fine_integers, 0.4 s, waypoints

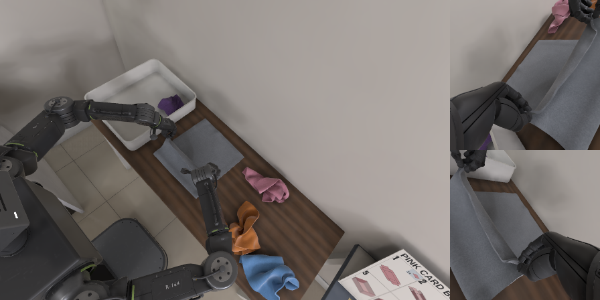R 562 -104 895, -14 -5 -99, 94 31 -15, 0, tips 13 35 103, 18 48 105, 4 48 105, -11 43 103, -24 45 92. L 568 155 896, -15 4 -99, -94 31 15, 0, tips 13 -37 102, 17 -47 104, 4 -48 104, -11 -44 102, -23 -46 92. Base. Camera 290 -314 1828, 40 24 -89, 69 -71 13
56217,-10353,89532,-17881,-24660,1852,36,1308,3497,10310,1759,4799,10506,381,4787,10492,-1086,4326,10252,-2351,4474,9200,56763,15537,89637,17806,-24654,-1806,0,1310,-3674,10193,1703,-4719,10445,397,-4796,10394,-1061,-4432,10212,-2334,-4635,9183,0,0,0

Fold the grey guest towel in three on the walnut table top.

58051,-10348,87416,-18247,-24251,2092,18,1449,4569,9889,1669,4036,10224,396,4478,10286,-1084,4352,10244,-2337,4567,9202,58565,15558,87468,18190,-24229,-2138,86,1398,-4267,9946,1705,-4167,10229,404,-4670,10347,-1062,-4426,10213,-2322,-4703,9184,-23,15,0
